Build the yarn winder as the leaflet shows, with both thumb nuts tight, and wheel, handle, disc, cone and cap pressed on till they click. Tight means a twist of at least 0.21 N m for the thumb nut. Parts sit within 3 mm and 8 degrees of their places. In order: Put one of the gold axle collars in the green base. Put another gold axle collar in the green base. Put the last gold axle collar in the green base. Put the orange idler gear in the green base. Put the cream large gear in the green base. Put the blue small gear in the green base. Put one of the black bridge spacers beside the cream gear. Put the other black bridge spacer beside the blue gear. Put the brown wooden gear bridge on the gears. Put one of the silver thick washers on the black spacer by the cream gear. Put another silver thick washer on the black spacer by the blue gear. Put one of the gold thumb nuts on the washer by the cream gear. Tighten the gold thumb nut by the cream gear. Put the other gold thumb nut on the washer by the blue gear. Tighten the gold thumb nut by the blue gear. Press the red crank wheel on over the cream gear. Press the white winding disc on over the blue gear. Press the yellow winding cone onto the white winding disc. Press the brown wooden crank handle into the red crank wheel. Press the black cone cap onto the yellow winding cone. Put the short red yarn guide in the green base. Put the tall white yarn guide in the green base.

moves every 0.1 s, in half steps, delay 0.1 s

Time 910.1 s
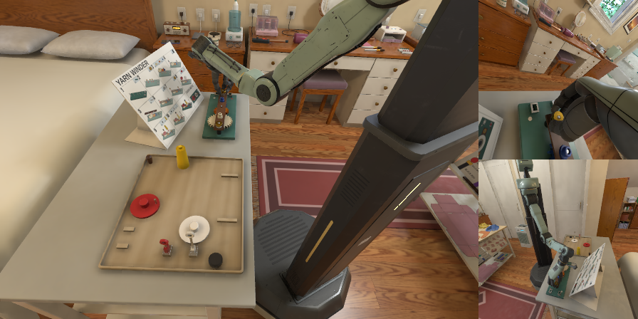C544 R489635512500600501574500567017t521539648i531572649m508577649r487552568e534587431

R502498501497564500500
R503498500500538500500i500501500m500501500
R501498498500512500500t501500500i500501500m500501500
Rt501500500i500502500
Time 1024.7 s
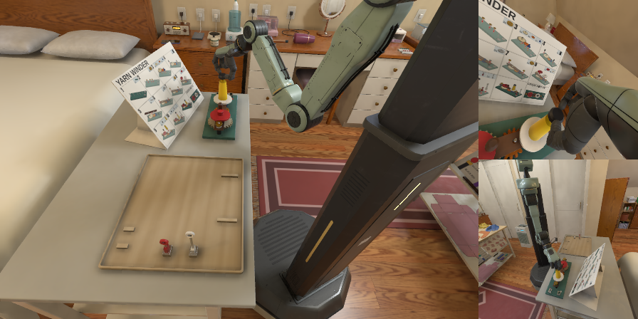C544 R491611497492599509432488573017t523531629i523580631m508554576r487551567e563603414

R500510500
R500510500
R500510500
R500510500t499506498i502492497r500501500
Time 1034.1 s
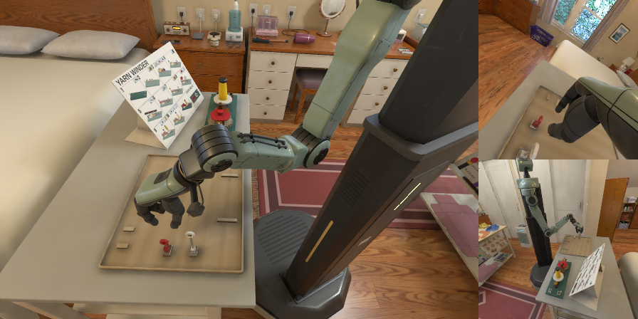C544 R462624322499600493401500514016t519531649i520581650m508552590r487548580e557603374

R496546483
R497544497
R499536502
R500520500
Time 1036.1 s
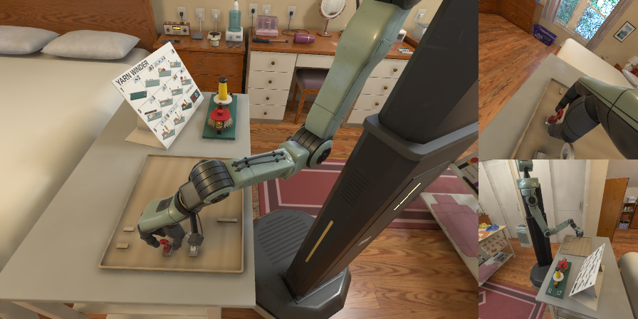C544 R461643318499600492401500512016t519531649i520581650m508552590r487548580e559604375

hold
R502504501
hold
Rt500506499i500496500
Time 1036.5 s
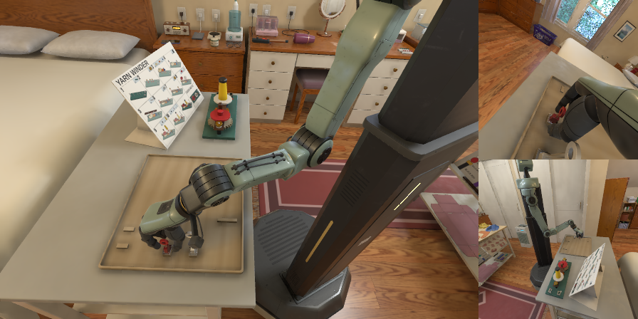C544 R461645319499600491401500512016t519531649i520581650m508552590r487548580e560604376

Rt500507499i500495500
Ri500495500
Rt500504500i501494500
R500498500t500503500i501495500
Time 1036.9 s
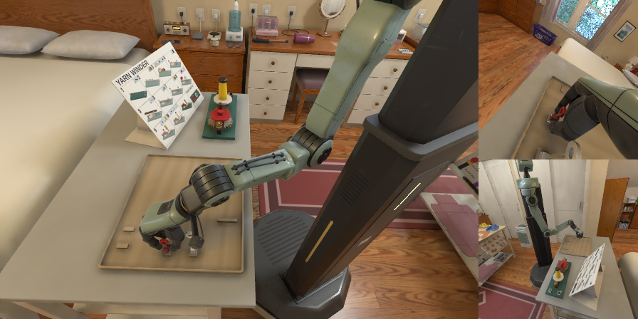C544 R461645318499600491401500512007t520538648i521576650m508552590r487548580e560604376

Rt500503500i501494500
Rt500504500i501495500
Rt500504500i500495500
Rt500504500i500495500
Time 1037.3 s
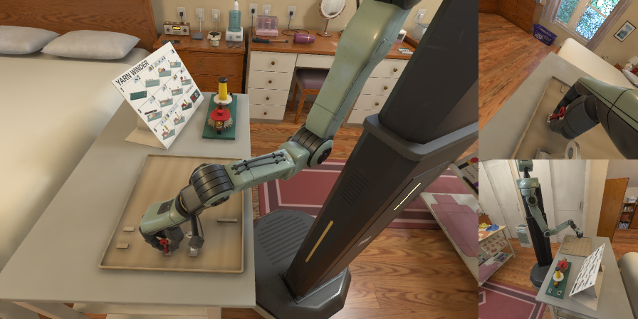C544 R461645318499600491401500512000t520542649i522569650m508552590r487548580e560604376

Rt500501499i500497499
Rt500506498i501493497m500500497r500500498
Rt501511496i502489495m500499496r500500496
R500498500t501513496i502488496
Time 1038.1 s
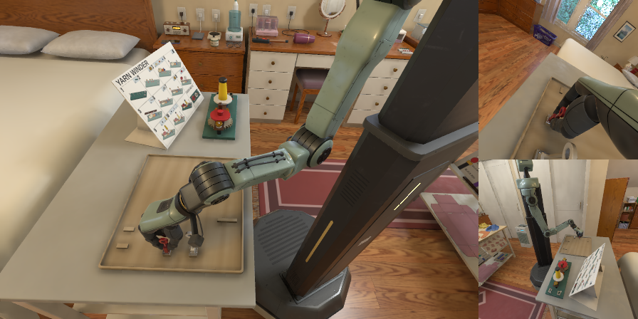C544 R461643318499600491401500512000t519543648i522567650m508552583r487548574e559604375

R500474500
R500478500m500500496r500501497
hold
Rm500501497r500501497
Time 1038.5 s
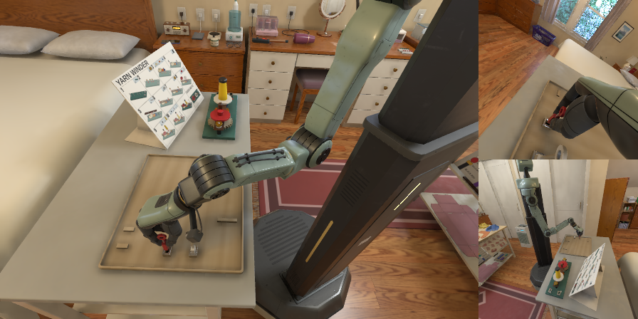C544 R461638318499600491401500513000t519543648i522567650m508552579r487550570e559603375

hold
hold
R502482507m500501498r500502499
R504466517
R508456535499500502500
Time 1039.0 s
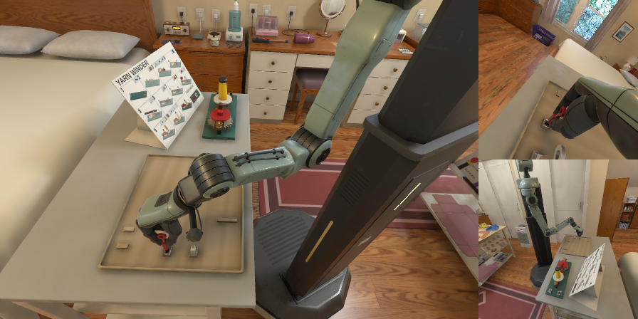C544 R461636319499600491401500513000t519543648i522567650m508553577r487551568e558603375

R511452553
R515450570499500502500
R515450582497500503500
R519456591497500503500
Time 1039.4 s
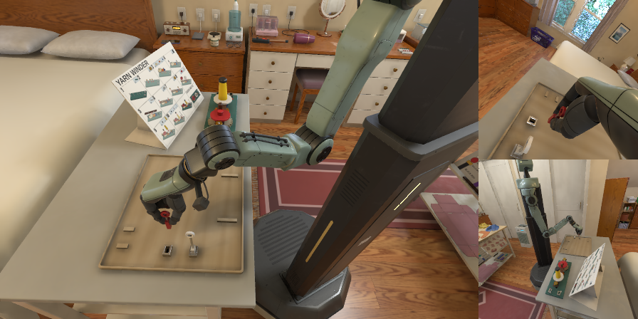C544 R464626330497599490401498513000t519543648i522567650m508554575r487552567e562605379

R519458593
R519462596499500502500
R518464598499502504500
R519466599499502504500
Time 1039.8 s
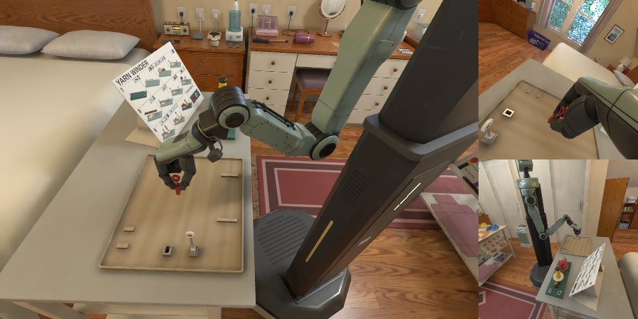C544 R468616350495599488401496513000t519543648i522567650m508554575r487552567e568606386

R521468597497500503500
R519472599497500503500
R519474599500502503500
R518474595500502503500
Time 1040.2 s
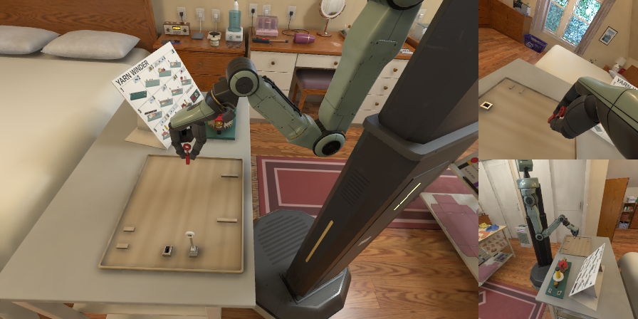C544 R472609372491599485401493514000t519543648i522567650m508554575r487552567e575607390

R517476592500502503500
R517480592499502502500
R517480592497500503500
R517482592
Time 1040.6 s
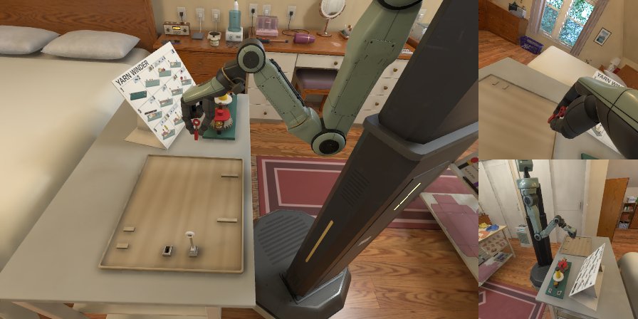C544 R476603393489598484402491515000t519543648i522567650m508554575r487552567e577607391

R517484592500502503500
R517484592500502503500
R518484595497502503500
R519486599497502503500
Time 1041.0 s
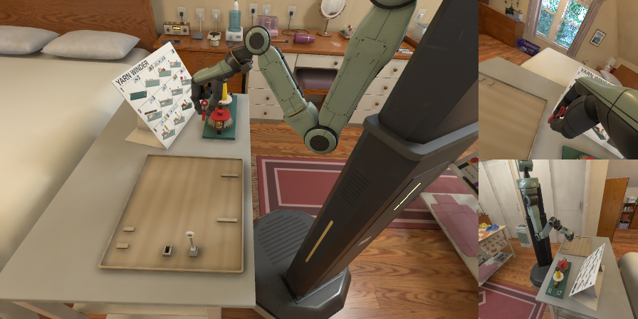C544 R480599414485597482402488515000t519543648i522567650m508554575r487552567e574607394

R520488602
R520490602499500502500
R520490602497500503500
R520492602499502504500
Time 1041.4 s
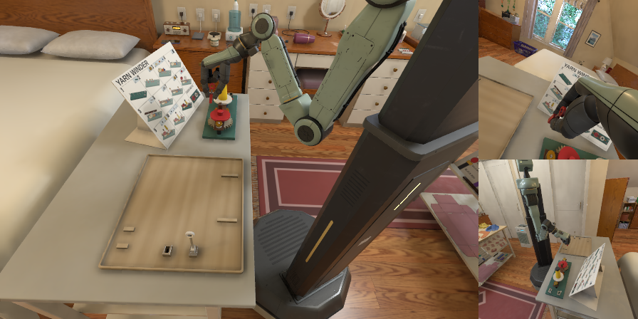C544 R484597436483596480402486516000t519543648i522567650m508554575r487552567e568606403

R520494602500502503500
R520496602499502502500t503512497
R520498602497502503500
R521502603499500504500
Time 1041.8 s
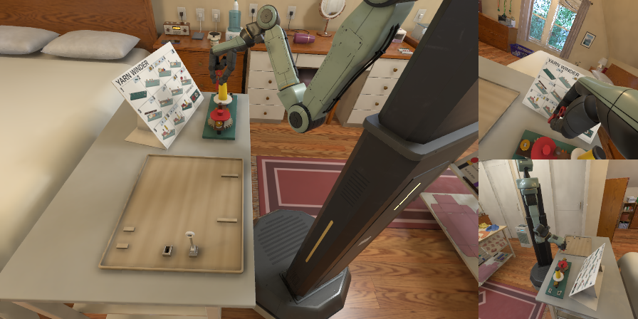C544 R488595458480595478403483517000t519543648i522567650m508554575r487552567e564603415

R521506603500500503500
R520510602499502502500
R518514601497502503500
R520518602499502504500
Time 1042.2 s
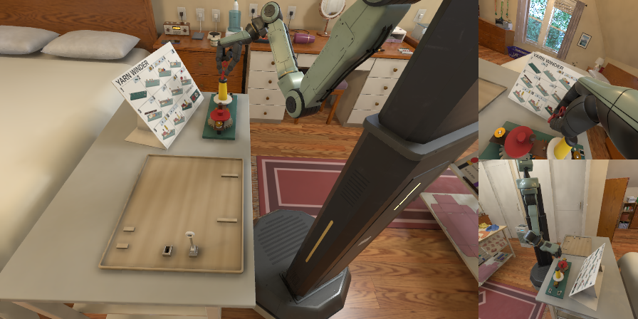C544 R493596481477594476403481518000t520543648i522567650m508554575r487552567e564598429

R521524600499502504500
R520532595500502503500
R517542592500502503500
R515552585500502503500
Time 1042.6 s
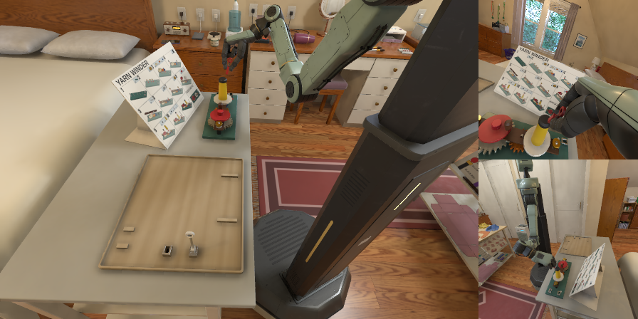C544 R497602504474593474404478519000t520543648i522567650m508554575r487552567e564592443

R516562575500502503500
R513572563
R509580546502502501500
R504580529
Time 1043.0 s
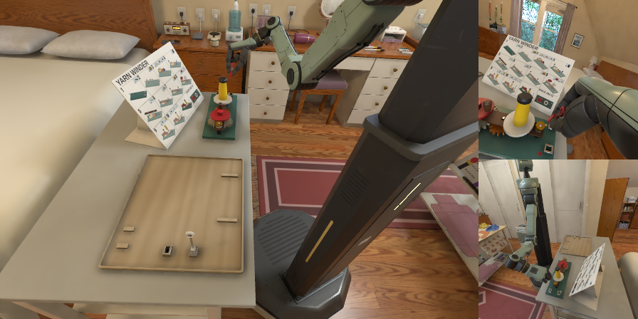C544 R501615521471592473405476519000t520543648i522567650m508554575r487552567e566585453

R501576514
R499566504
R500550500
R500532500
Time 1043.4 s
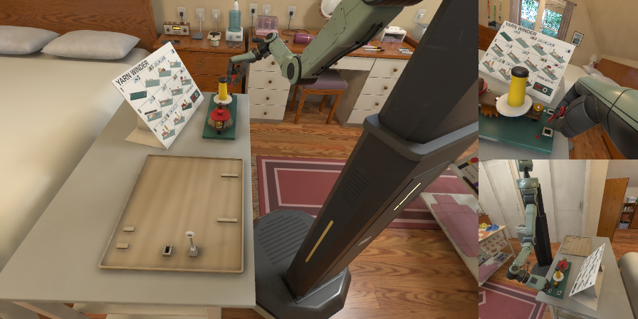C544 R501632525471592473405476520000t520543648i522567650m508554575r487552567e566583456

R500516500
R498504499
hold
hold
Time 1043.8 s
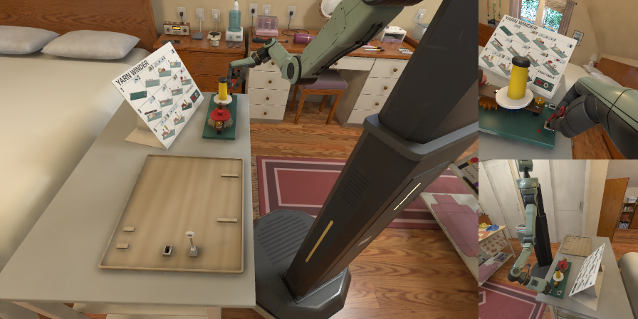C544 R501636525471592473405476520000t520543648i522567650m508554575r487552567e566583456

R500504500502500501500
R500508500502498501500
R500508500t501511496
R500506500
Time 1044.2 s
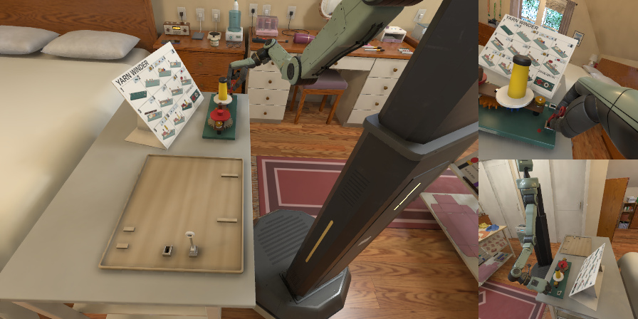C544 R501637525471592474405475519000t520543648i522567650m508554575r487552567e566583456

R500506500
hold
R503500503
R506500505
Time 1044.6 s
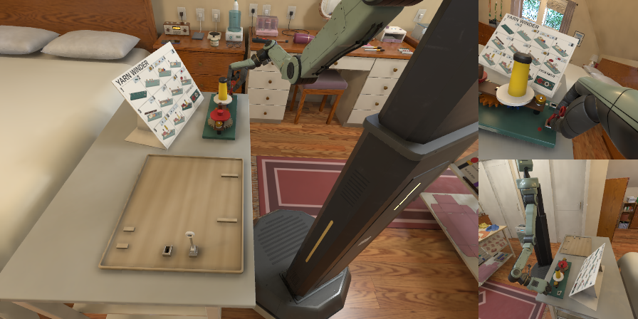C544 R501638525471592474405475519000t520543648i522567650m508554575r487552567e566582456

R506500505
R505500504501500498500
R498500499508498491500
R493498496512498482500
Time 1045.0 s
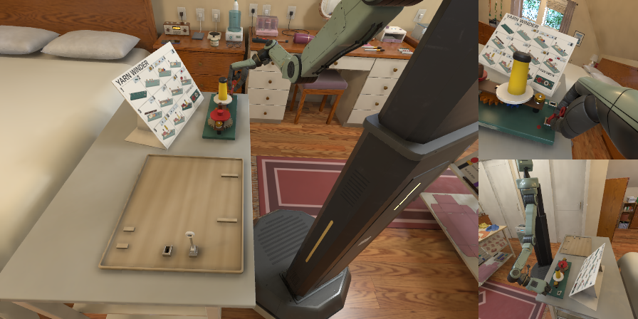C544 R503638526471592474405475519000t520543648i522567650m508554575r487552567e566582457

R489500494516498477500
R489502491516498477500
R491504492515498479500
R491504495514498483500
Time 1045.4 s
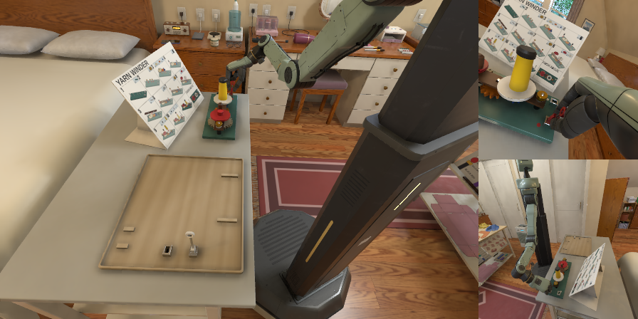C544 R501639525486598484402488515000t520543648i522567650m508554575r487552567e563585452

R494504495509498489500
R495504496504500495500
hold
hold
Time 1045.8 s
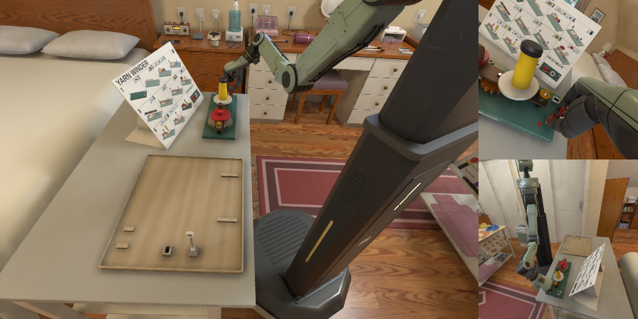C544 R500639524495599491401496514000t520543648i522567650m508554575r487552567e561587449

hold
R498506499
R498512499
R498512499
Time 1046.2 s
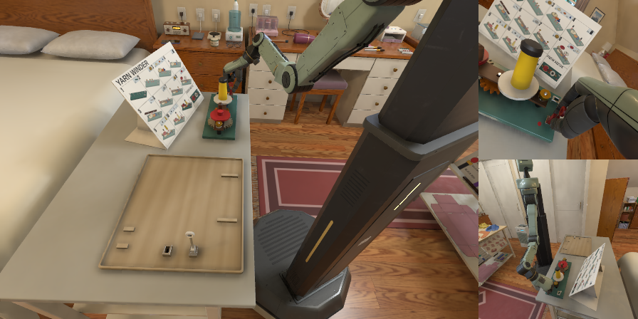C544 R500640524495599491401496514000t520543648i522567650m508554575r487552567e561587448

R498508499
R500506500
hold
hold
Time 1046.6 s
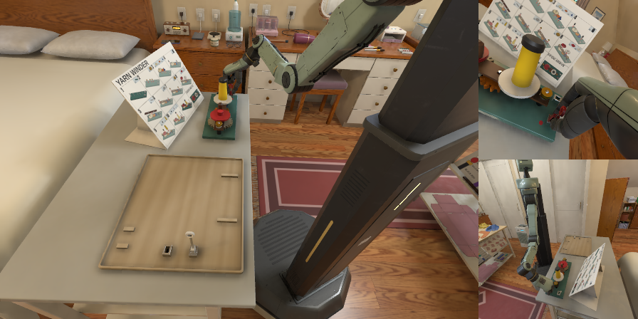C544 R500642524495599491401496514000t520543648i522567650m508554575r487552567e561587448

Rt501509498i501492497
Rt500503499i500497499
R498502499t500499500i500501500
hold
Rt500499500i500501500
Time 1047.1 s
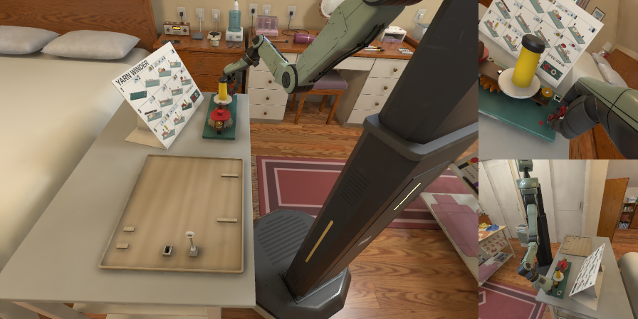C544 R500642524495599491401496514000t519541648i522568650m508554575r487552567e561587448

Ri500501500
Rt500498500i499503500
Rt501493500i499508500m500498503r500498503
Rt501488500i499512500m500499505r500497507
Ri499510500m500499510r500497508
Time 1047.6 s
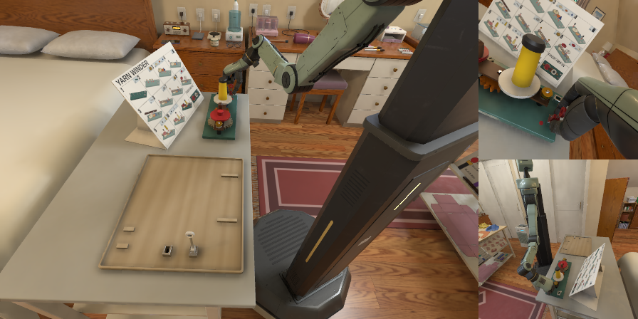C544 R500642524495599491401496514007t520537648i521573650m508553577r487551569e561587448

Rt500496500r500498508
Rt499501500m500500504
R500496500m500500503r500500504
R500482500
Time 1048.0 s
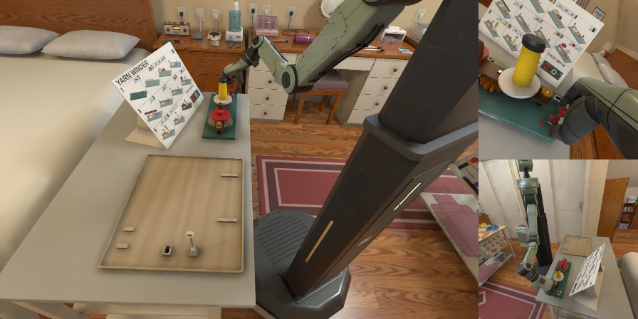C544 R500642524495599491401496514017t520531648i520581650m508552585r487548578e561587448

R500464500m500500503
R500444500m499500503
R501428498
R498420496
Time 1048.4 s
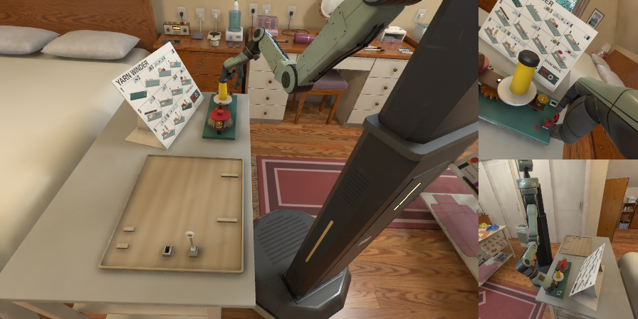C544 R500632524495600492401496514016t519531648i520581650m508552589r487549580e561587448

R493418489
R483422470
R475428451
R468438435
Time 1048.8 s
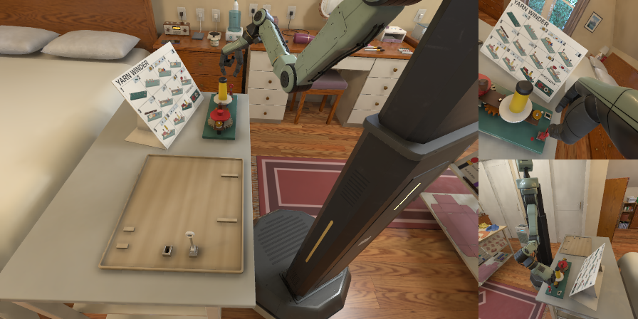C544 R497615519495600492401496514016t519531648i520581650m508552589r487549580e559587449

R463446423
R461456416498498499500
R462462411
R461468408
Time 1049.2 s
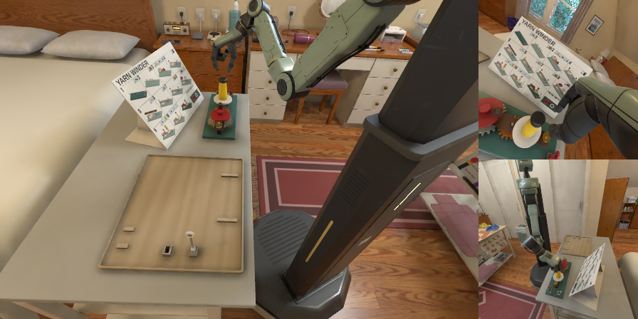C544 R490603502495600493401496513016t519531648i520581650m508552589r487549580e556590442

R462474404
R464478403
R467482402
R468484404497500497500
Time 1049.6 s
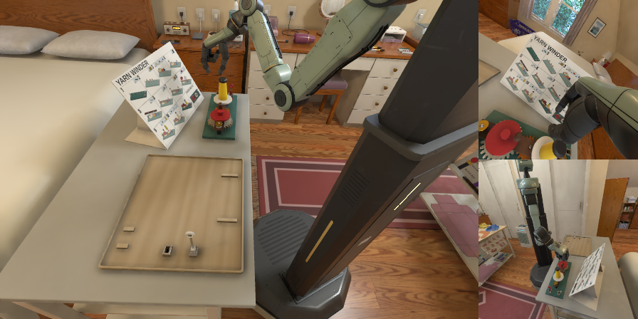C544 R482597481496600493401497514016t519531648i520581650m508552589r487549580e553594432

R469486402
R472488399
R475490402
R476494400
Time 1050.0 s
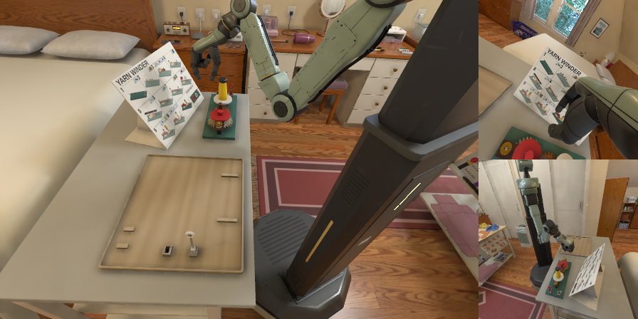C544 R475594459497600492401498514016t519531648i520581650m508552589r487549580e551598422

R479496400
R482496399
R485498405498498499500
R492498441
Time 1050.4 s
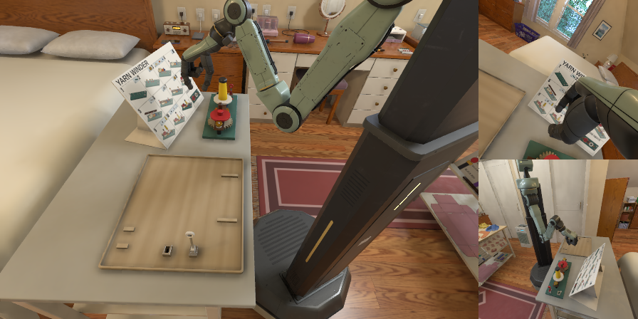C544 R471593437497600492401498514016t519531648i520581650m508552589r487549580e551601411

R497500482
hold
R500500503499500502500
hold
